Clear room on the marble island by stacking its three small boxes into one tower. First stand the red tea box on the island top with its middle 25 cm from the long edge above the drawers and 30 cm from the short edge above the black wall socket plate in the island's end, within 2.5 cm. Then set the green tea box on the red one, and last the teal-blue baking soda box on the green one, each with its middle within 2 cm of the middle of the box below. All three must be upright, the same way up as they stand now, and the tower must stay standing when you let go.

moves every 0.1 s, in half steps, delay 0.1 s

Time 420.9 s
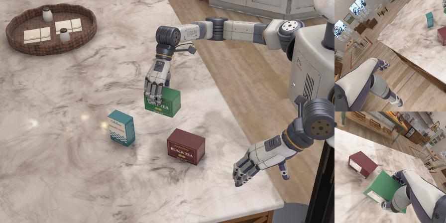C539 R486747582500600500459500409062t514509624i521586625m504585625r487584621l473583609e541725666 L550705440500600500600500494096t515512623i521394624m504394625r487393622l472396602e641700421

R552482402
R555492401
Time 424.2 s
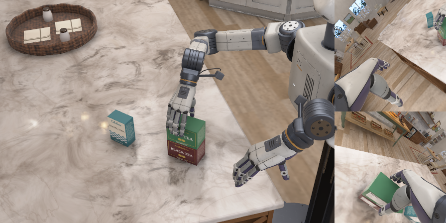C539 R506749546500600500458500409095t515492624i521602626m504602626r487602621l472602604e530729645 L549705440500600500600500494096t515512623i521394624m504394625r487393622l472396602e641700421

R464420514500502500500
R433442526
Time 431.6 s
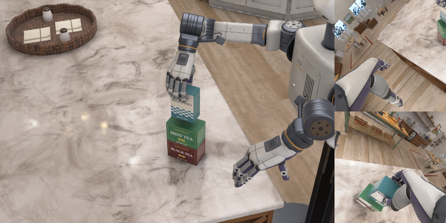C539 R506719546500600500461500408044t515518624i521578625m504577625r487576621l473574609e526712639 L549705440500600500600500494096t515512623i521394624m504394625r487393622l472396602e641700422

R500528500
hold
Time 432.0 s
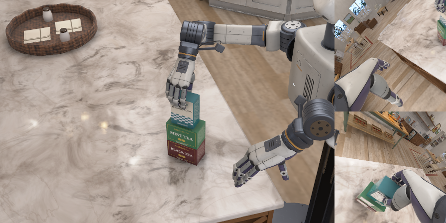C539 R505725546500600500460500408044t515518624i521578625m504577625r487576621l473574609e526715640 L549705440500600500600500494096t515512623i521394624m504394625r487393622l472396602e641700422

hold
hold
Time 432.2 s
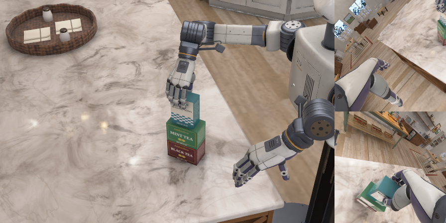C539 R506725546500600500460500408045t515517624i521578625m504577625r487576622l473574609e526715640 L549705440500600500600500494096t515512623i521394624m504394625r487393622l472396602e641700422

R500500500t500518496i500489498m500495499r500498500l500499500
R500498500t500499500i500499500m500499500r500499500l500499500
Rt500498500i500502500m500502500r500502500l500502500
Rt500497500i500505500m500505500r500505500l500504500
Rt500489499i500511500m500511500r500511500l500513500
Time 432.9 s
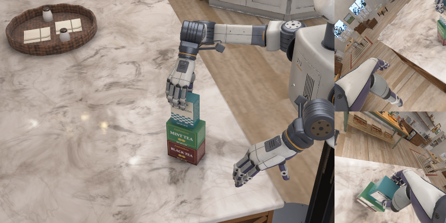C539 R506725546500600500460500408062t515509624i521587625m504585625r487584622l473584609e526715640 L550705440500600500600500494096t515512623i521394624m504394625r487393622l472396602e641700422

Rt500495500i500502500
R500500500
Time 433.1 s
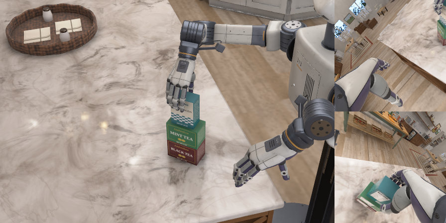C539 R506725546500600500460500408077t515501624i521593625m504592625r487592622l473591608e526715640 L550705440500600500600500494096t515512623i521394624m504394625r487393622l472396602e641700422

R500484500t500501500l500501500
R502462501e498474499
R502432504l500502499
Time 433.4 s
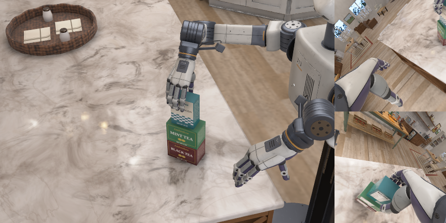C539 R506724546500600500460500408076t515501624i521592625m504592625r487592622l473592608e526715640 L550705440500600500600500494096t515512623i521394624m504394625r487393622l472396602e641700421

R504414508
R510414527
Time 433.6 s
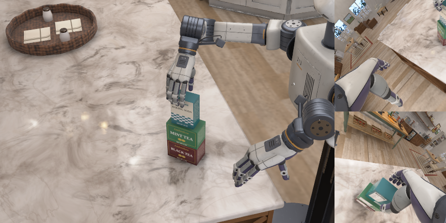C539 R506719546500600500460500408076t515502624i521592625m504592625r487592621l473592608e526711639 L549705440500600500600500494096t515512623i521394624m504394625r487393622l472396602e642699421

R519420553
R529440581
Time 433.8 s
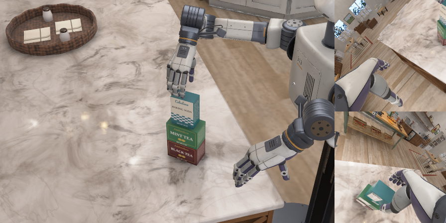C539 R507710548500600500460500408076t515502624i521592625m504592625r487592621l473590609e525706638 L550705440500600500600500494096t515512623i521394624m504394625r487393622l472396602e642699421

R536460599
R536478599
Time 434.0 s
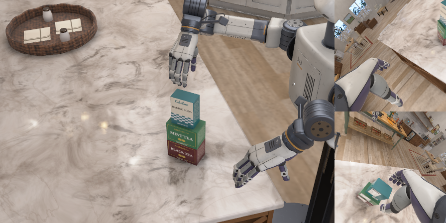C539 R509704554500600500460500408076t515502624i521592625m504592625r487592621l474590609e527704643 L549705440500600500600500494096t515512623i521394624m504394625r487393622l472396602e642699421

R534488590
R527494573
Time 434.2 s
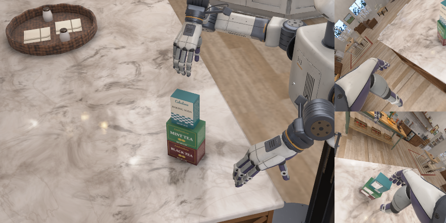C539 R513701564500600500460500408076t515502624i521592625m504592625r487592621l474590609e530704651 L550705440500600500600500494096t515512623i521394624m504394625r487393622l472396602e642699421

R520498555
R511498532
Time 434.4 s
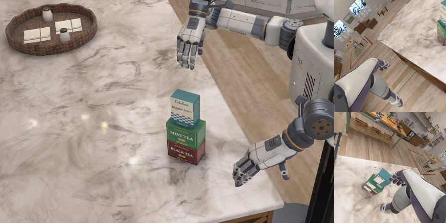C539 R515700572500600500460500408076t515502624i521592625m504592625r487592621l474590609e533705657 L550705440500600500600500494096t515512623i521394624m504394625r487393622l472396602e642699422

R507498515500500500500
hold
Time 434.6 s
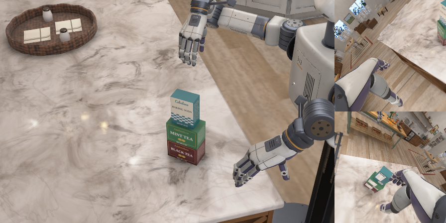C539 R517700576500600500460500408076t515502624i521592625m504592625r487592621l474590609e535705660 L550705440500600500600500494096t515512623i521394624m504394625r487393622l472396602e642699421

hold
hold
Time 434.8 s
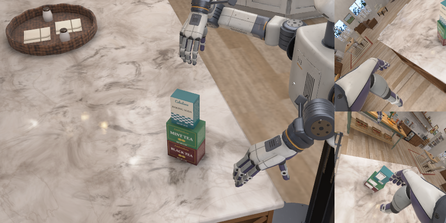C539 R517700576500600500460500408076t515502624i521592625m504592625r487592621l474590609e535705661 L550705440500600500600500494096t515512623i521394624m504394625r487393622l472396602e642699421

hold
hold
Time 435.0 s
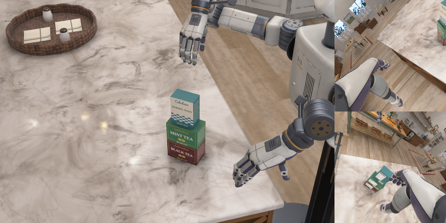C539 R517700576500600500460500408076t515502624i521592625m504592625r487592621l474590609e535705660 L550705440500600500600500494096t515512623i521394624m504394625r487393622l472396602e642699421

hold
hold
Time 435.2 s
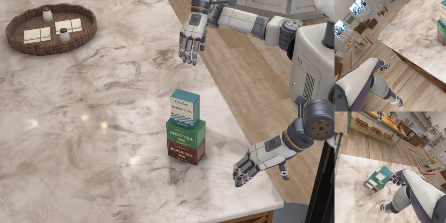C539 R517700576500600500460500408076t515502624i521592625m504592625r487592621l474590609e535705660 L550705440500600500600500494096t515512623i521394624m504394625r487393622l472396602e642699421

hold
hold
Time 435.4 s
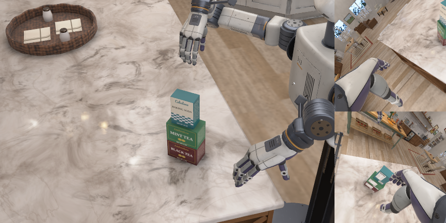C539 R517700576500600500460500408076t515502624i521592625m504592625r487592621l474590609e535705660 L550705440500600500600500494096t515512623i521394624m504394625r487393622l472396602e642699421

hold
hold
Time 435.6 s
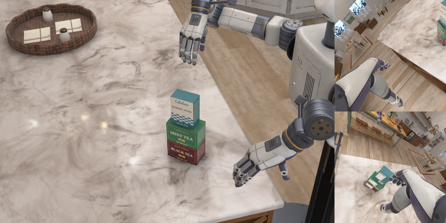C539 R517700576500600500460500408076t515502624i521592625m504592625r487592621l474590609e535705660 L550705440500600500600500494096t515512623i521394624m504394625r487393622l472396602e642699421

done
